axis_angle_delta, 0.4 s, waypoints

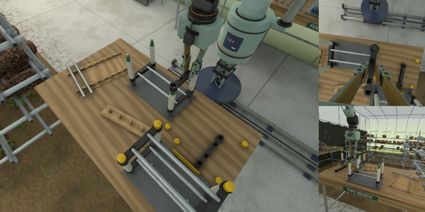R 794 64 264, 0 0 -100, 0 100 0, 23. Camera 1248 312 777, -39 -36 -85, -69 72 1

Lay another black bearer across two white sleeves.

position: 0.0 0.0 -2.9; rotation: 0.25 -0.53 0.81 0.6; gripper: 0.1
